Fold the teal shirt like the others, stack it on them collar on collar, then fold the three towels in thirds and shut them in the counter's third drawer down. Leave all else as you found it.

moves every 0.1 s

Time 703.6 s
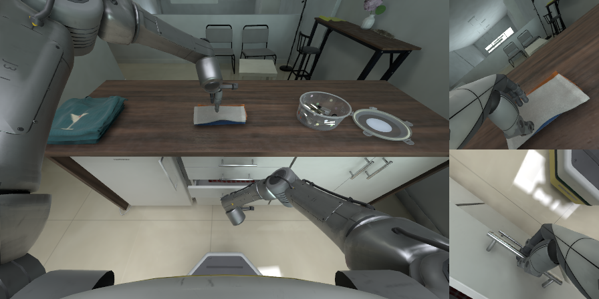C549 R518733351500531595500595469000t518546633i525556636m508552634r489557631e552616310 L492601409500600510500510400042t514478634i525420636m507420635r489420631e436507329 E500549

Rt505536480
R500498497t505536479
R501498493t505536479e498499500
R501498488t505536480e498499500
R500499485t505536480e498500500
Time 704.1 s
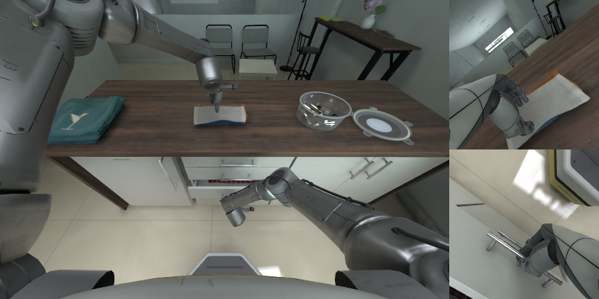C549 R518733350500531595500595469000t518546633i525556636m508552634r489557631e552616309 L492601409500600510500510400042t514478634i525420636m507420635r489420631e436507328 E500549

R501499484t505536479e497500501
R501498481t505536479e495499501
R501499477t505536479e493499500
R501499475t504536480e492499500
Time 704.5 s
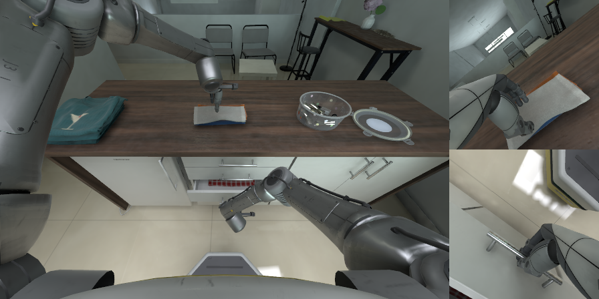C549 R518733343500531595500595469000t518546633i525556636m508552634r489557630e550615310 L492601409500600510500510400042t514478634i525420636m507420635r489420631e436507329 E500549

R500498474t505536479e492500499
R500498474t505536479i494475487e492500498
R501499475t504536479e492501498
R501499475t504536480e492501498
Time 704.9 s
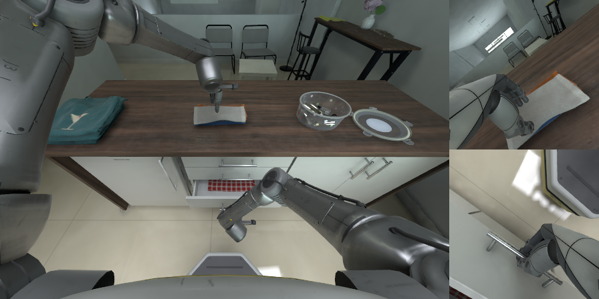C549 R518733333500531595500595469000t518546633i525556636m508552634r489557630e546615309 L492601409500600510500510400042t514478634i525420636m507420635r489420631e436507329 E500549

R501499475t504536480e492502497
R501499475t504536480e492502496
R501499475t504536480e493503496
R501499475t504536480e493503495
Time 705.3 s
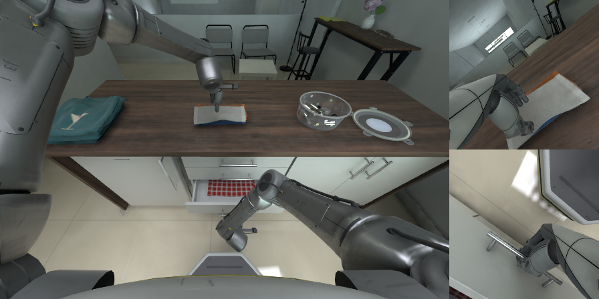C549 R518733324500531595500595469000t518546633i525556636m508552634r489557630e543616308 L492601409500600510500510400042t514478634i525420636m507420635r489420631e436507329 E500549

R501499474t504536480e493504495
R501499474t504536480i494476488e493504494
R501499475t504536480e493504494
R501499479t504536480e495504494
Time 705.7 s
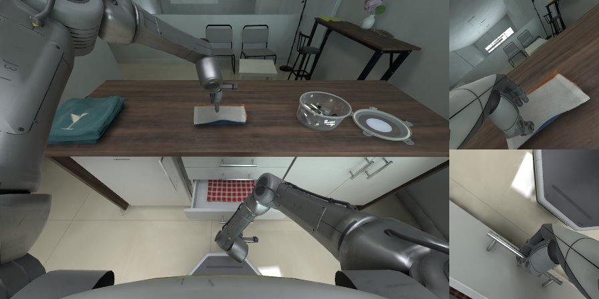C549 R518733315500531595500595469000t518546633i525556636m508552634r489557630e540617306 L492601409500600510500510400042t514478634i525420636m507420635r489420631e436507329 E500549

R501499482t504536480e496503495
R501499484t504536480e496503496
R501499485t504536480e497503496
R501499485t504536480i494475488e497503496
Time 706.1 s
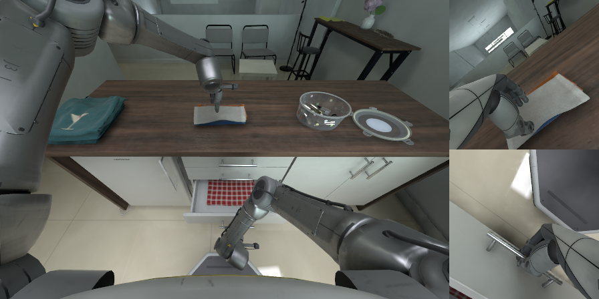C549 R518733310500531595500595469000t518546633i525556636m508552634r489557630e539619304 L492601409500600510500510400042t514478634i525420636m507420635r489420631e436507329 E500549

R501499486t504536480e497503496
R501499489t504536479m497490494
Rt504536480i494474487
Rt504536480
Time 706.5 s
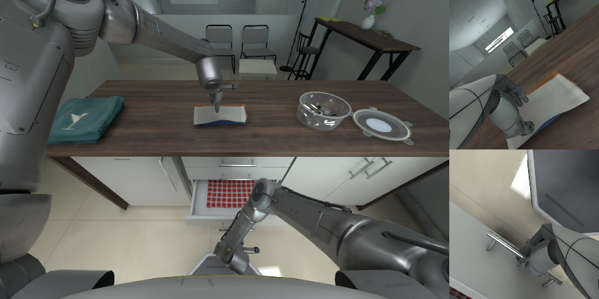C549 R518733306500531595500595469000t518546633i525556636m508551634r489557630e538620303 L492601409500600510500510400042t514478634i525420636m507420635r489420631e436507329 E500549

Rt504536480
Rt504536480
R501499494t504536480
R501499491t504536480
R501499488t504536479
R501499487t504536479e496502497
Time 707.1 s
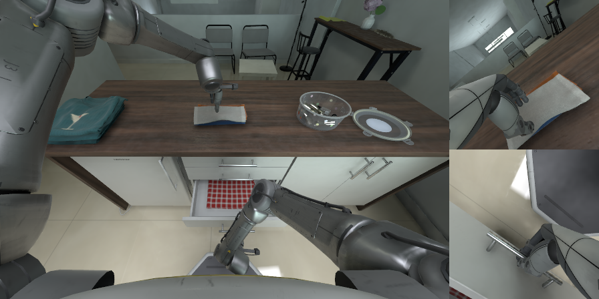C549 R518733304500531595500595469000t518546633i525556636m508551634r489557630e538620302 L492601409500600510500510400042t514478634i525420636m507420635r489420631e436507329 E500549

R501499488t504536479e495501497
R501499489t504537479
R501499489t504536480
R501499489t504536480
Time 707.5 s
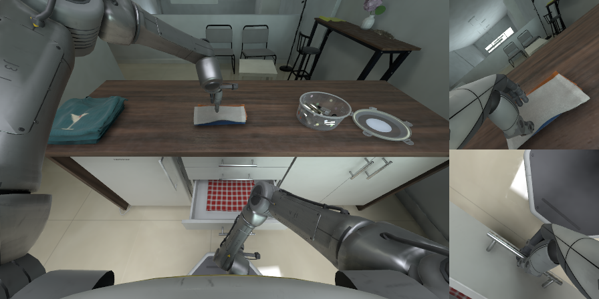C549 R518733301500531595500595469000t518546633i525556636m508551634r489557630e537621301 L492601409500600510500510400042t514478634i525420636m507420635r489420631e436507329 E500549

R501499488t504536479
R501499489t504536479e496502497
R501499488t504536480r500497499e496501497
R501499489t504536480e497502497
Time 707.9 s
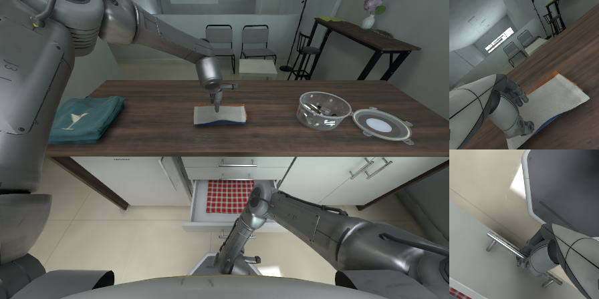C549 R518733298500531595500595469000t518546633i525556636m508551634r488557630e535622299 L492601409500600510500510400042t514478634i525420636m507420635r489420631e436507329 E500549

R501499491t504536480
Rt504536479r500496499
Rt504536480
Rt504536480
Rt503528486i495480491m498492496
Rt501510497i499493498m499497499r500499499
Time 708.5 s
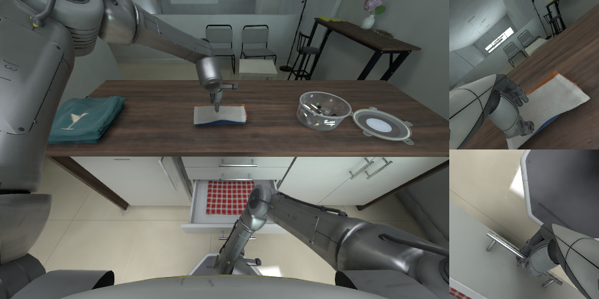C549 R518733296500531595500595469000t518545633i526556636m508551634r488556631e535622299 L492601409500600510500510400042t514478634i525420636m507420635r489420631e436507329 E500549

Rt500499500i499500500m500501500r500501500
Ri498500500
Rt500500499i499500499m500501499r500501500
Ri500502500m500501499r500501500
Rt500499499i499500498m500503499r500503500
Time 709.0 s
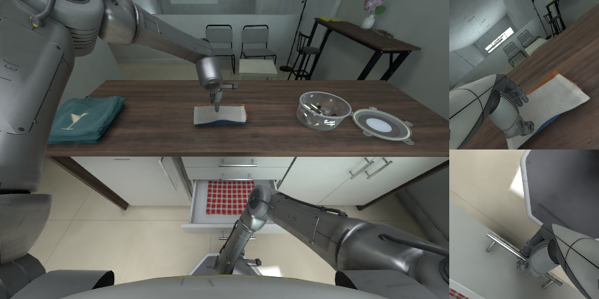C549 R518733296500532595500595468000t517542633i526561637m508553634r488558631e535622299 L492601409500600510500510400042t514478634i525420636m507420635r489420631e436507329 E500549

Rt499494500i499504497m500508500r500507500
Rt498488500i499507495m499515501r500510500
Rt498486501i500513499m499515501r500510500
Rt498487501i500512501m499514501r500511500
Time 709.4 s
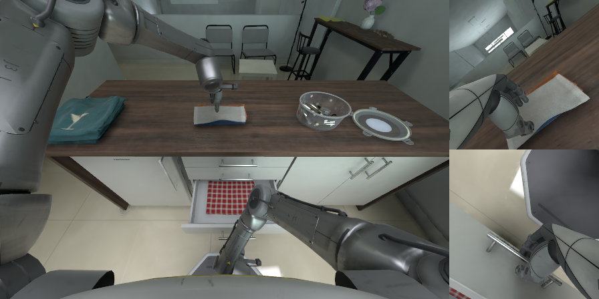C549 R518733296500532595500595468023t515530634i524570634m508569635r488570631e535622299 L492601409500600510500510400042t514478634i525420636m507420635r489420631e436507329 E500549

Rt498489501i501511502m499511501r500511500
Rt499491500i500508501m499508500r500509500
Rt499496500
Rt500499500i500502500m500502500
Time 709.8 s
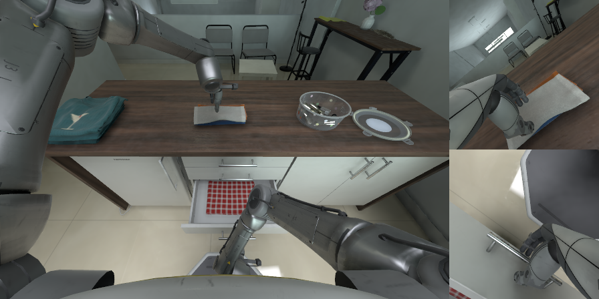C549 R518733296500532595500595468042t514521634i525579635m507579635r488580631e535622299 L492601409500600510500510400042t514478634i525420636m507420635r489420631e436507329 E500549

Rt500501500
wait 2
R501497495497500500500
R502494491495500500500e508495508
R502493489494500500500e512495510
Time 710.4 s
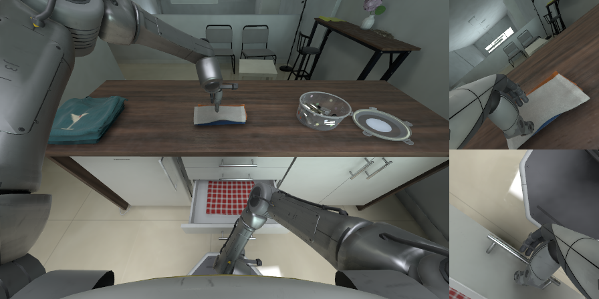C549 R519732294500535594500594465042t514521634i525579635m507580635r488580631e536621300 L492601409500600510500510400042t514478634i525420636m507420635r489420631e436507329 E500549

R502493489493500500500e513496509
R502493489493500500500e513495509
R503491491493499500500e515494510
R508484494491496500500e525489518
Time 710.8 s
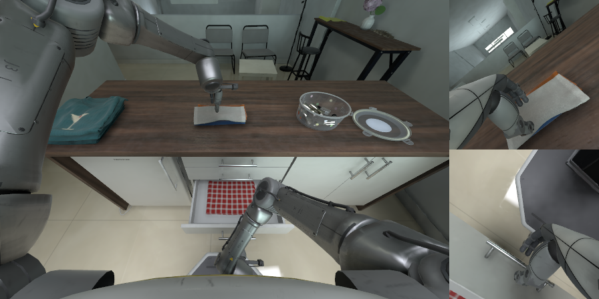C549 R519730289500545589501589455042t514521634i525579635m507580635r488580631e542620304 L492601409500600510500510400042t514478634i525420636m507420635r489420631e436507329 E500549

R513476498488493499500e536481526
R515472501487492499500e542476528
R515471502487491499500e544475524
R515471502487491499500e539472523
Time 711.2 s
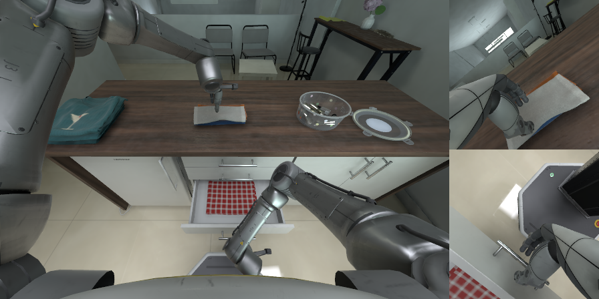C549 R524721288493559580506581441042t514521634i525579635m507580635r488580631e558610315 L492601409500600510500510400042t514478634i525420636m507420635r489420631e436507329 E500549

R515471503488491499500 L500499499
R515472505491490498500 L500501503
R515472508495490498500e516468518 L500503508
R516473510497490499500e527473512 L500504510
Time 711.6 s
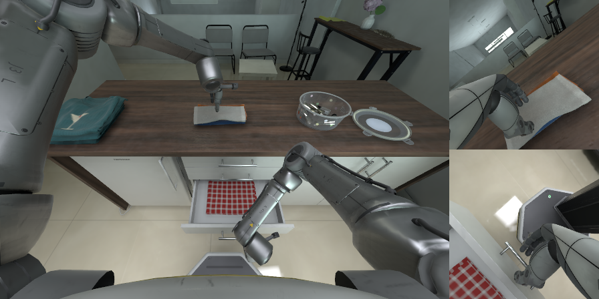C549 R531708290482571568518570431042t514521634i525579635m507580635r488580631e567597324 L492601411500600509500509400042t514478634i525420636m507420635r489420631e437509330 E500549

R516473510497490499500e533474508 L500503511
R517473509497490499500e530472508 L501503510
R516473509498490498500e530473506 L500503510
R515473510498490498500e532473503 L499503510
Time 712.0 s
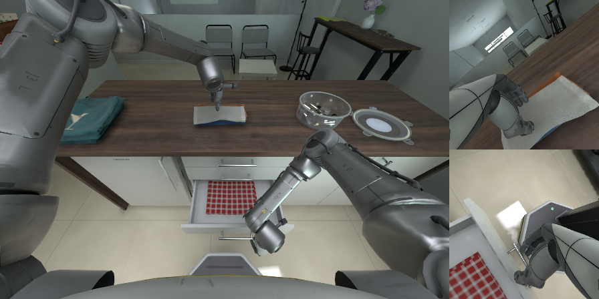C549 R537696294474575561530566431042t514521634i525579635m507580635r488580631e580586327 L492603416500600509500509400042t514478634i525420636m507420635r489420631e437514331 E500549

R515473511498490499500e529470503 L499504510
R514475516501489502500e532470500 L500504510500500499500
R512477521504488504500e540474493 L501505509
R511477525506487505500e545474488 L500505508500500500500
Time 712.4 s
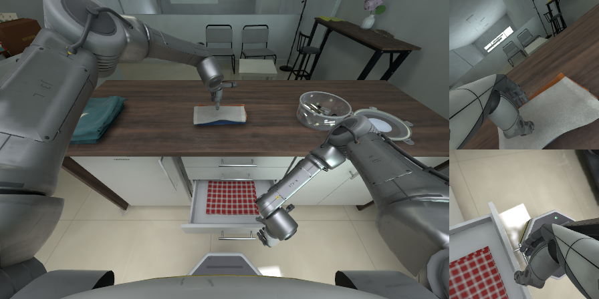C549 R542686300463574556539567437042t514521634i525579635m507580635r488580631e595574326 L493605421500600509500509400042t514478634i525420636m507420635r489420631e438519333 E500549

R512477525507487506500e544474485 L500504507
R511477525507487506500e543474482 L500504508
R511477525507487506500e540474480 L500505508500500500500
R511476526507488506500e536473479 L500505508
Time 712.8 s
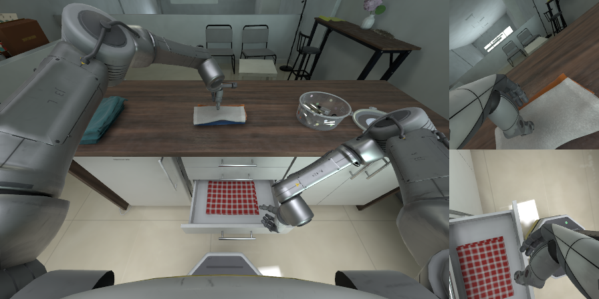C549 R546677310448566554543575450042t514521634i525579635m507580635r488580631e613563318 L493607424500600509500509400042t514478634i525420636m507420635r489420631e440524335 E500549

R511477526507488505500e532473480 L499506508
R510477526506487505500e529474479 L499504508
R510479524506488505500e523477481 L499505507
R506485515504493504500e513485488 L499502504
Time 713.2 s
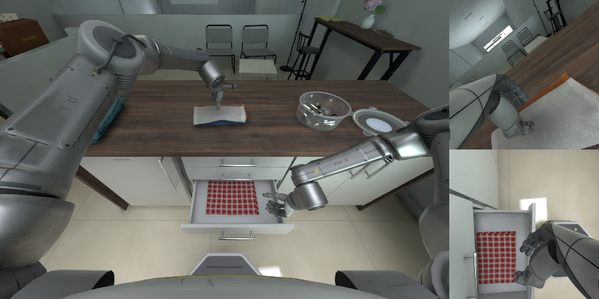C549 R550666322433556549545583467042t514521634i525579635m507580635r488580631e625552309 L493610428500600508500508400042t514478634i525420636m507420635r489420631e441529336 E500549

R501494505502497502500
hold
hold
hold
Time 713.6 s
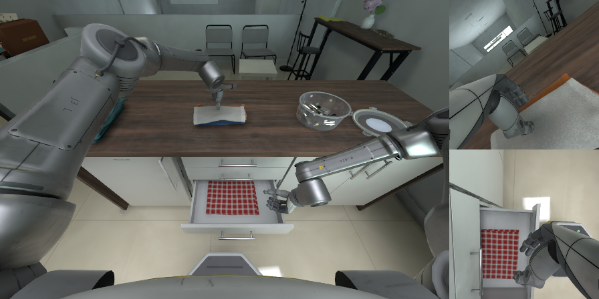C549 R551665324430554548544584470042t514521634i525579635m507580635r488580631e626551308 L493611429500600509500509400042t514478634i525420636m507420635r489420631e441530336 E500549

hold
hold
R499500498
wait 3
L500502497499500500500
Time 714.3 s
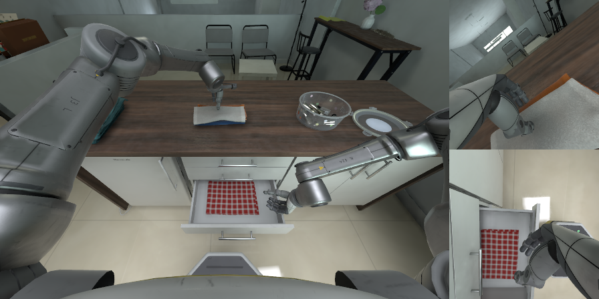C549 R551665323430554548544584470042t514521634i525579635m507580635r488580631e627552308 L493611429500600509500509400042t514478634i525420636m507420635r489420631e441530336 E500549

L502506495
L503508494499500500500
L503508493499500500500
L503508493498500500500
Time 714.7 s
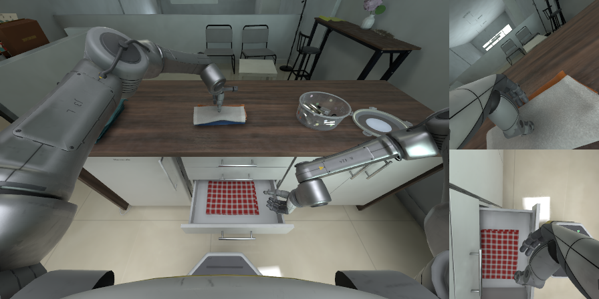C549 R551665323430554548544584470042t514521634i525579635m507580635r488580631e627552308 L494614427500600507500507400042t514478634i525420636m507420635r489420631e442531336 E500549

L503508494
L502507496
L500505498
L499504499
